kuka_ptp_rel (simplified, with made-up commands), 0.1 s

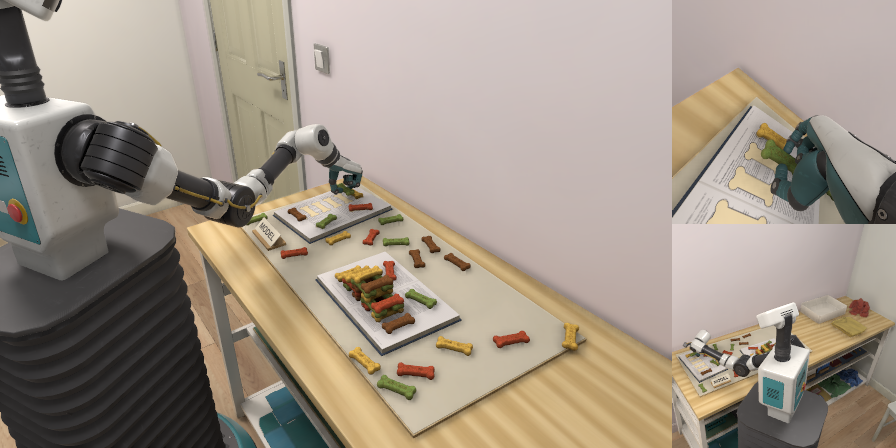R joints 48 -2 57 -20 -70 31, 678 -263 49, 0 0 -100, 88 -47 0, 7, tips 18 31 106, 18 62 108, 7 44 64, -10 43 57, -22 41 52. Torso joints 320. Base. Camera -503 -897 734, 75 43 -51, 47 -88 -5

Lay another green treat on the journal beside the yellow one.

GRIP(0.0)
